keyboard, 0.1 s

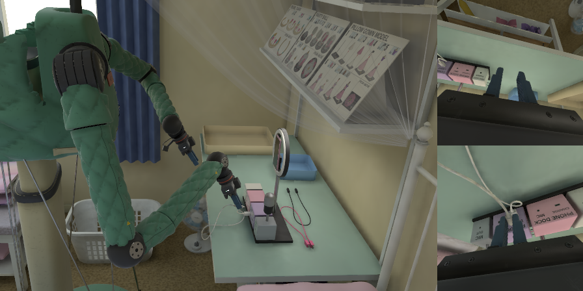R 128 869 1398, 47 88 -2, 5 0 100, 11. L -65 806 1657, 52 85 5, -9 0 100, 28. Base. Camera 959, 2 40 92, 100 -5 0

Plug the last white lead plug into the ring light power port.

R> a4 f1 w27 q1 x11
